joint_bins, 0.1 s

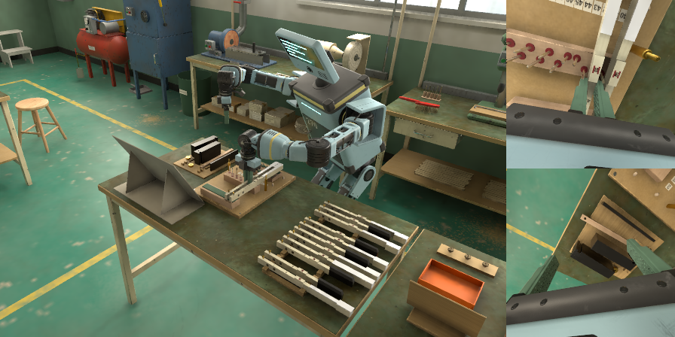R joints 126 54 -84 104 -81 101 -108, 490 -288 223, 0 0 -100, 35 94 0, 110. L joints 112 25 -89 83 86 -89 82, 562 123 81, 0 0 -100, -41 91 0, 12. Torso joints 412. Base. Camera 1234 1490 1032, -39 -77 -50, -89 45 1

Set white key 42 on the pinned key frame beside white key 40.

128 128 128 128 128 128 128 255 128 128 128 128 128 128 128 62 128 128 128 128
